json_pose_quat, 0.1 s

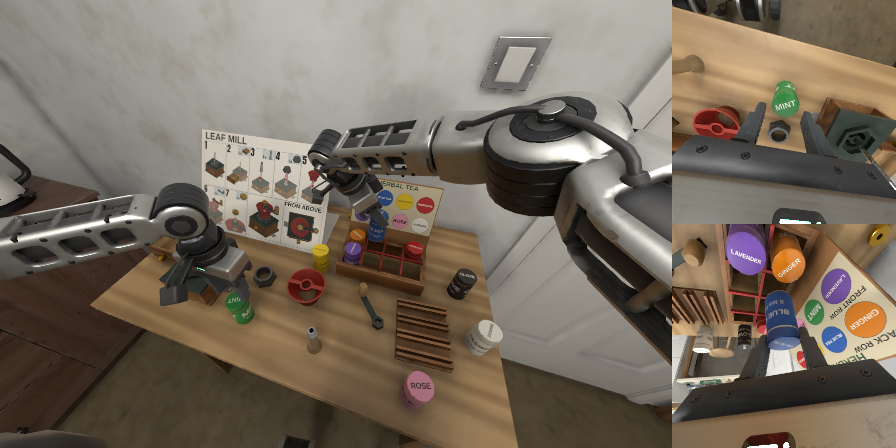R 538 -29 163, 20 -53 -82, 94 35 0, 40. L 326 254 109, 0 0 -100, 16 99 0, 49. Base. Head 9 43. Camera 122 12 514, 72 11 -68, 15 -99 0
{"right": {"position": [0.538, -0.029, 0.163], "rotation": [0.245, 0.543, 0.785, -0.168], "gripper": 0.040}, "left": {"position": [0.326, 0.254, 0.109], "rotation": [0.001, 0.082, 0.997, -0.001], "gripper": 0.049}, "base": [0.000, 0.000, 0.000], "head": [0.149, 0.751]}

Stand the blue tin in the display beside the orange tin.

{"right": {"position": [0.538, -0.030, 0.155], "rotation": [0.244, 0.544, 0.785, -0.168], "gripper": 0.031}, "head": [0.152, 0.750]}
